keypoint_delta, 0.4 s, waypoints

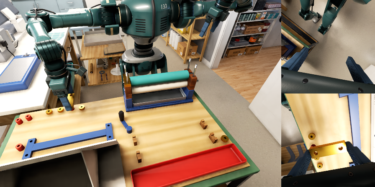R -288 413 439, 0 100 -1, 24 -1 -97, 84. L 343 272 795, -17 97 19, 75 0 66, 94. Base. Camera 548, 0 66 75, 100 1 0

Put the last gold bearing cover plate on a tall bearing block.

R632430539503500492497502511 L500500500 B500500500
